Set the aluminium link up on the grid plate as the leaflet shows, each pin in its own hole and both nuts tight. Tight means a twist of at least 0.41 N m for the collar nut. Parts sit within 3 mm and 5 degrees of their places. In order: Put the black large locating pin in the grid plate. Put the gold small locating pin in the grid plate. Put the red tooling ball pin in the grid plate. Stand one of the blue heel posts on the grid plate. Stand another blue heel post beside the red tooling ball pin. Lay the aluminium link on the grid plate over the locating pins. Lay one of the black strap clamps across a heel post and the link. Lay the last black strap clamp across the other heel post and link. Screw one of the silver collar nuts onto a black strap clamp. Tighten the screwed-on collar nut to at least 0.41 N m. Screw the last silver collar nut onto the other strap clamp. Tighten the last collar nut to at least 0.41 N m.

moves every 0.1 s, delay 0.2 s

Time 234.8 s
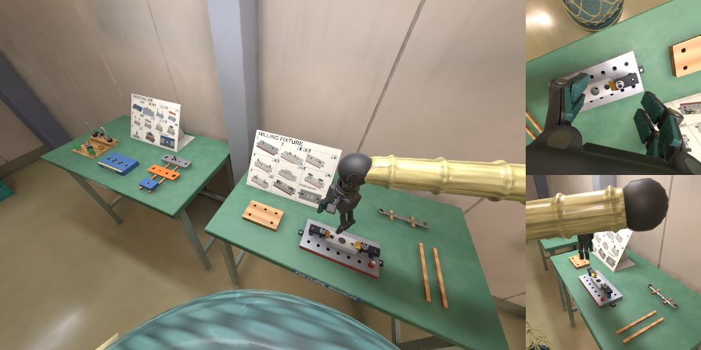C544 R561647344501600501452499588080e665562289

hold
hold
hold
hold
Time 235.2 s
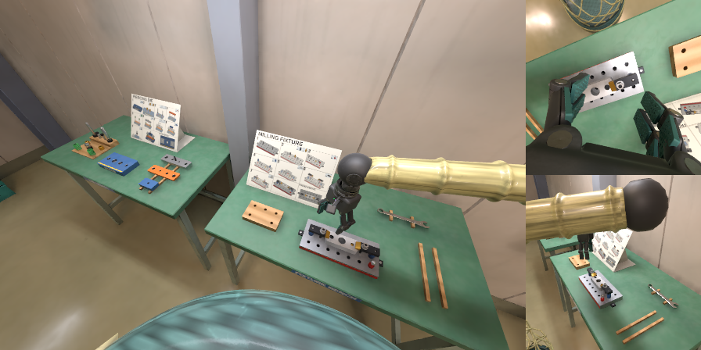C544 R561647344501600501452500588080e665562289

hold
hold
hold
hold
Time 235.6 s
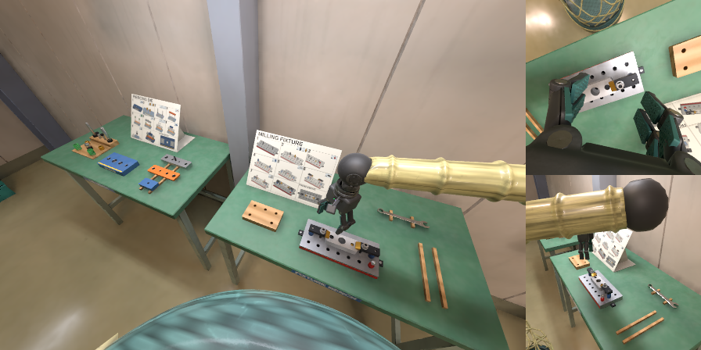C544 R561647344501600501452500588080e665562289

done
